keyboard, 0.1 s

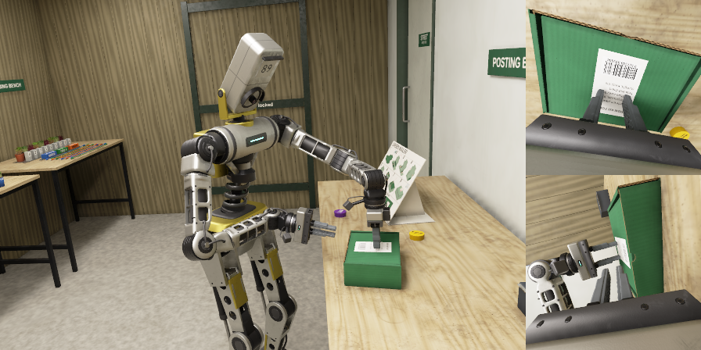R 185 552 1303, 94 17 -29, -17 98 5, 12. L 322 582 1262, 4 100 -1, 28 0 96, 34. Base. Camera 1476, -2 25 97, 100 8 0

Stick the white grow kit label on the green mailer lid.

L> a9 f2 w3
